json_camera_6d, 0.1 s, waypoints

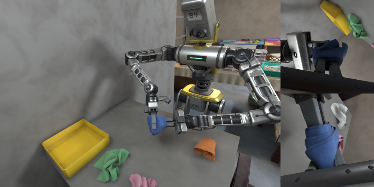R 70 173 696, 4 95 -31, -5 -31 -95, 27. L 105 151 701, -100 4 3, 2 85 -53, 10. Base. Camera 637, -8 -89 -45
{"right": {"position": [0.070, 0.173, 0.696], "rotation": [0.998, -0.053, -0.033, -0.047, -0.306, -0.951], "gripper": 0.027}, "left": {"position": [0.105, 0.151, 0.701], "rotation": [0.052, 0.527, 0.848, 0.020, 0.849, -0.528], "gripper": 0.010}, "base": [0.000, 0.000, 0.000]}

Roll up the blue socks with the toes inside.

{"right": {"position": [0.071, 0.173, 0.697], "rotation": [0.998, -0.042, -0.040, -0.051, -0.305, -0.951], "gripper": 0.022}, "left": {"position": [0.105, 0.151, 0.700], "rotation": [0.052, 0.531, 0.846, 0.021, 0.846, -0.533], "gripper": 0.012}, "base": [0.000, 0.000, 0.000]}
